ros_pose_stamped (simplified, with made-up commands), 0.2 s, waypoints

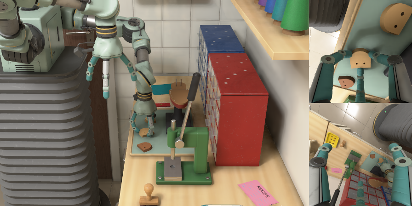R 372 -383 380, 0 0 -100, 0 100 0, 142, tips 0 -82 147, 71 41 147, -71 41 147. L 460 -72 23, 0 0 -100, 54 84 0, 47, tips 0 31 146, 27 -16 146, -28 -16 146. Base. Camera 544 -1474 868, -3 89 -46, 100 3 -1
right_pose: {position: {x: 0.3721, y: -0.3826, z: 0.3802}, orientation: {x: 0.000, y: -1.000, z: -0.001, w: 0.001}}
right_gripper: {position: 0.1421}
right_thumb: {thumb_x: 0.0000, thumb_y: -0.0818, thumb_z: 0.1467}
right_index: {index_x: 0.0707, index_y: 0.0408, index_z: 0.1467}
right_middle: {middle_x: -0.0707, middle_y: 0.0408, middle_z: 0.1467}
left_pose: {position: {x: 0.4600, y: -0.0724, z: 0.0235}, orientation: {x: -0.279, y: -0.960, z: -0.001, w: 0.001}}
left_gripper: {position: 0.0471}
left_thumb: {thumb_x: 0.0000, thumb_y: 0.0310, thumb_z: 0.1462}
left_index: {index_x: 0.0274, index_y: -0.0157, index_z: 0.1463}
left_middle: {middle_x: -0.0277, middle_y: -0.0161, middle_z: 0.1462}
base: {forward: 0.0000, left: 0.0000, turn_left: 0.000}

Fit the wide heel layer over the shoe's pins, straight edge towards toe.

right_pose: {position: {x: 0.3719, y: -0.3821, z: 0.3805}, orientation: {x: 0.000, y: -1.000, z: -0.001, w: 0.000}}
left_pose: {position: {x: 0.4596, y: -0.0722, z: 0.0560}, orientation: {x: -0.280, y: -0.960, z: 0.001, w: -0.003}}
left_gripper: {position: 0.0327}
left_thumb: {thumb_x: 0.0000, thumb_y: 0.0185, thumb_z: 0.1420}
left_index: {index_x: 0.0107, index_y: -0.0061, index_z: 0.1396}
left_middle: {middle_x: -0.0113, middle_y: -0.0069, middle_z: 0.1400}
base: {forward: -0.0002, left: 0.0004, turn_left: 0.000}
